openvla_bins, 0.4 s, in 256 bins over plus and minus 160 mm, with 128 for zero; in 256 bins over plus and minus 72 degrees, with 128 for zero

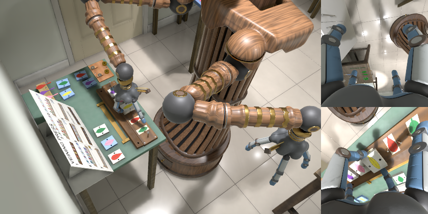R -177 -7 1583, -4 55 84, -74 55 -39, 65, tips 0 -43 179, 135 0 167, 0 42 179, -137 0 164. L 456 195 1154, -5 56 83, -95 -29 13, 195, tips 0 110 179, 110 0 179, 0 -110 179, -110 0 179. Camera 1383, 6 -56 -83

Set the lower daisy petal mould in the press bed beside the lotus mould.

129 132 134 128 128 128 65 128 128 128 128 128 128 128 128 128 128 128 128 128 128 128 128 128 128 255 128 128 128 128 128 128 128 128 128 128 128 128
